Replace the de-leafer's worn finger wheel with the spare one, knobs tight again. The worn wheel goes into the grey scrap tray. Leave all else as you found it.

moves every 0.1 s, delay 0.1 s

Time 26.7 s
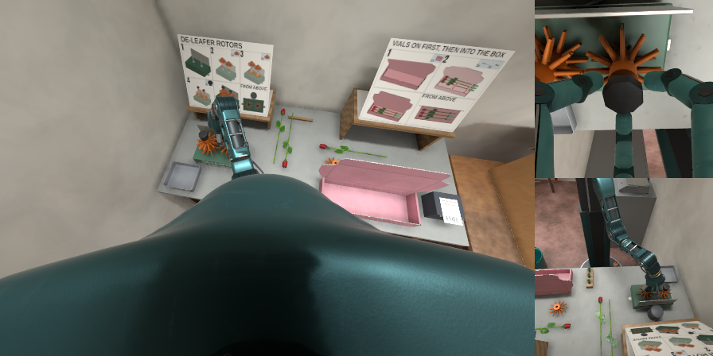C567 R451668373499600500556500417046t500468652i527516652m473516653e483627299

R500500500501514500500
R500500500
hold
Rt500502500i498499500m502499500
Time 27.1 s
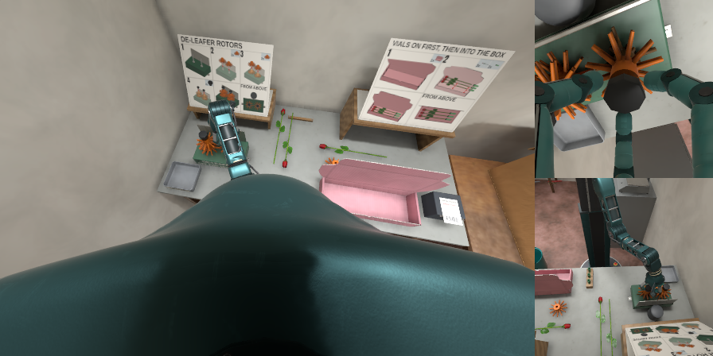C568 R451668373500600501551501414046t500468652i527516652m473516653e483628298

Rt500505500i496498500m505497500
Ri496498500
R500500500499499500500t500505500i496498500m505497500
Rt500502500i499500500m501500500
R500500500500497500500t500505498i493496497m507496497
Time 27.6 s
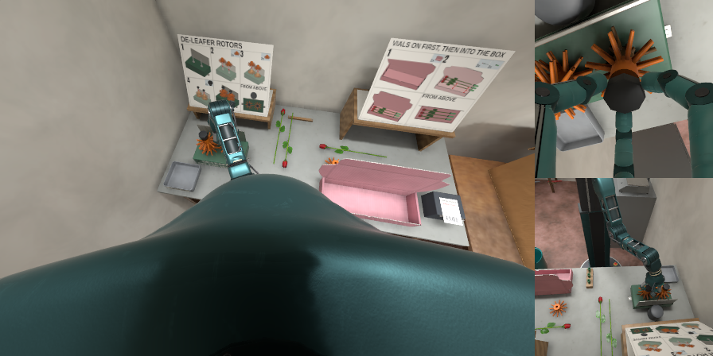C567 R452668373500600500552500414038t500473653i524514653m476514653e483627298

R500500500500492500500t500510496i485492494m515492493
R500500500500477499500t500515494i480488490m520488490
R500500500500460499500
R501500500500450500500t500514494
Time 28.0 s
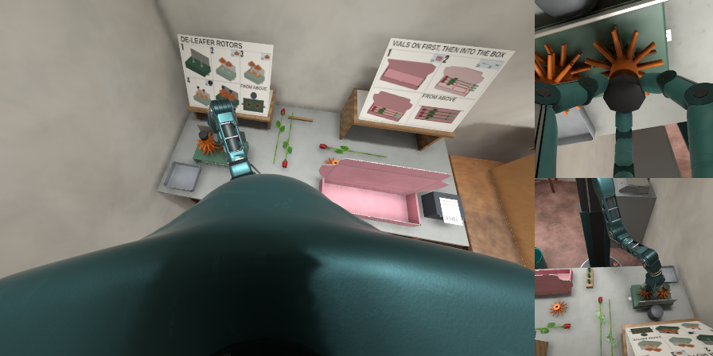C567 R452668373501600500571499429035t500474652i523513652m478513652e484626300

R501500500499446501500
R501500501499444500500
R501500501500444500500
R501500501500444500500
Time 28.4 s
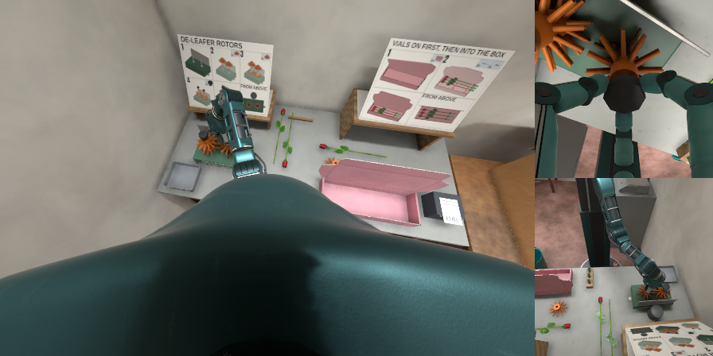C567 R452668373501600500600499502035t500475652i523513652m478513652e485618311

R500500501499444500500
R500500501499449500500
R500500501500455500500
R500500501500463500500
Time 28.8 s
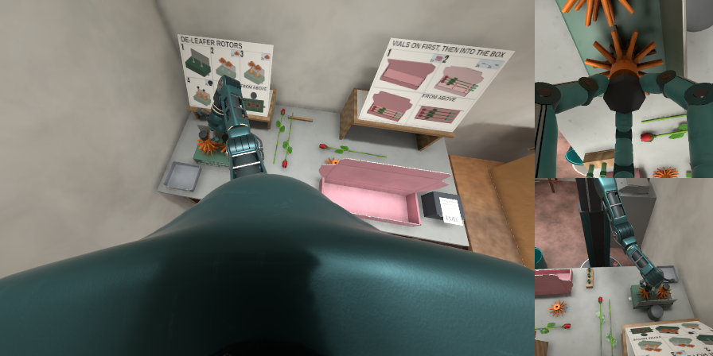C567 R452668373500600500570500571035t500475652i523513652m478513652e480602323

R499500501500479499500
R499500501500493499500
hold
hold
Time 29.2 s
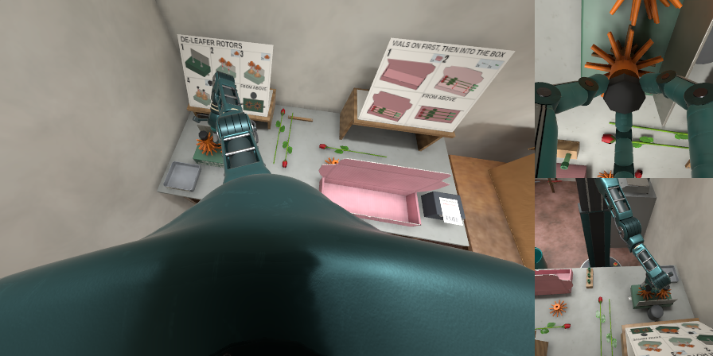C567 R452668373499600500549501587035t500475652i523513652m478513652e478595327

Rt500509497i487493495m513493495
Rt500502499i497498499m503498499
R500500501500503499500t500499500i501500500m499500500
R500500500500509499500t500499500i501501500m499501500
R500500501501524500500t500498500i501501500m499501500
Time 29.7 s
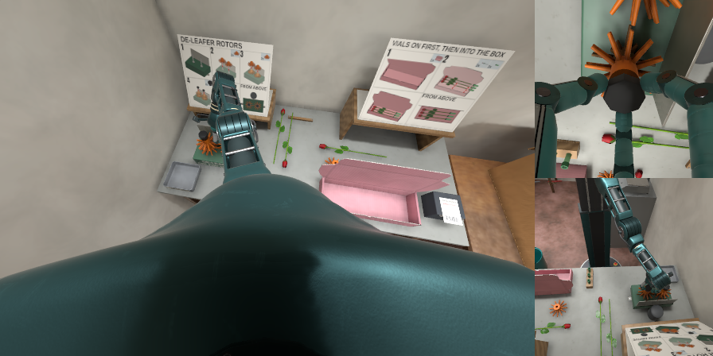C567 R452668373500600500552500586038t500473652i524514652m476514653e479597326

R500501501501540500500t500498500i502501500m499501500
R501501500500550500500t500497500i502501500m498501500
R501500499500554500500i502501500m499501499
R500500499500556500500t500499500
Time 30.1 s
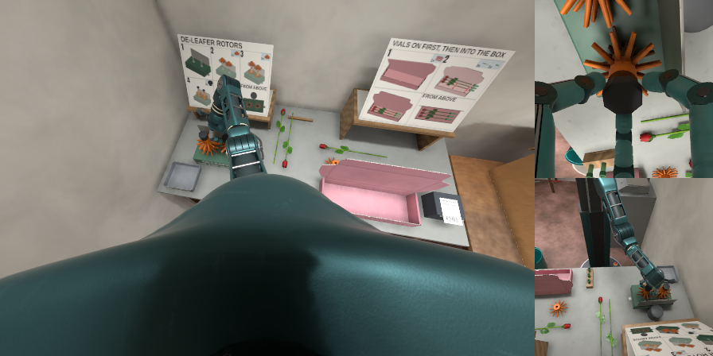C568 R452668373500600500591500541043t500470652i526515652m474515653e484614315

R500501499500556500500m499501500
R499501499500556500500t500499500
R500500499501556500500i501500500
R500500499501556500500
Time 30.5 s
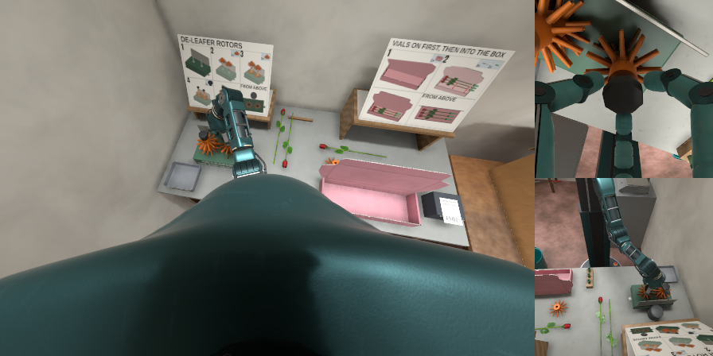C567 R452668373501600499592499460045t500469652i527515653m473516653e485624303

R500500499501553500500
R499500500501535500500
hold
R500501500500502500500
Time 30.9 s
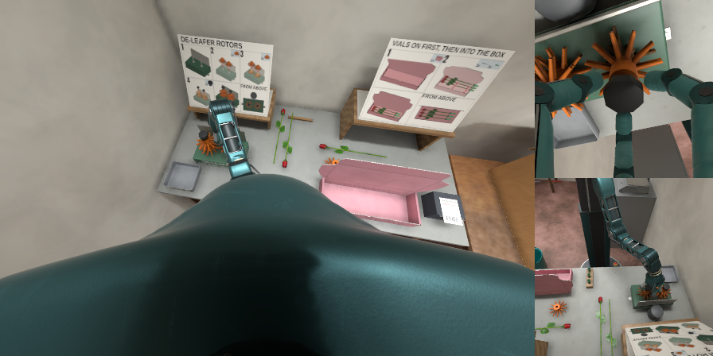C567 R452668373500600500551501414046t500468652i527516653m473516653e483627298

hold
hold
hold
Rt500505500i495497500m505497500
